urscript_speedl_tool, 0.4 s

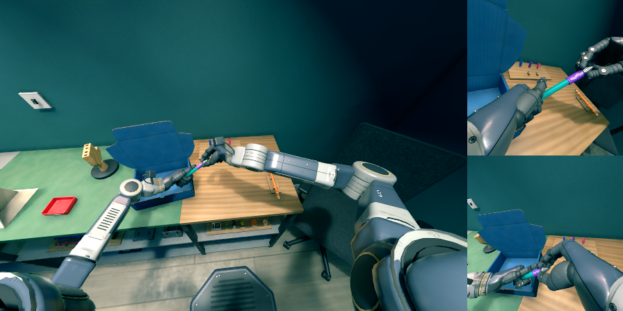R -111 465 382, -72 69 -9, -10 1 99, 6, tips 16 37 124, 24 56 125, 6 59 125, -9 40 60, -21 40 54. L -159 580 357, 86 49 -11, -9 -7 -99, 0, tips 54 -100 78, 23 -47 58, 5 -44 53, -12 -42 48, -28 -39 51. Base. Head -5 48. Camera 1485, 0 74 67, 100 0 0

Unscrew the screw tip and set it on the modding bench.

speedl(in_tool([-0.003, 0.003, -0.001, -0.02, 0.01, -1.82]), a=5) # right
rq_move(255) # right
set_thumb([0.000, 0.003, 0.000]) # right
set_index([0.000, -0.003, -0.001]) # right
set_middle([0.000, -0.003, 0.000]) # right
set_ring([0.000, 0.002, -0.004]) # right
set_little([0.000, 0.001, -0.003]) # right
speedl(in_tool([0.000, 0.000, 0.001, 0.00, 0.00, 0.00]), a=5) # left
rq_move(255) # left
set_thumb([0.000, 0.000, 0.000]) # left
set_index([0.000, -0.001, -0.003]) # left
set_middle([0.001, -0.002, -0.004]) # left
set_ring([-0.002, -0.001, -0.008]) # left
set_little([-0.002, 0.001, -0.006]) # left
set_base([0.000, 0.000, 0.000])
set_head([0.00, 0.00])
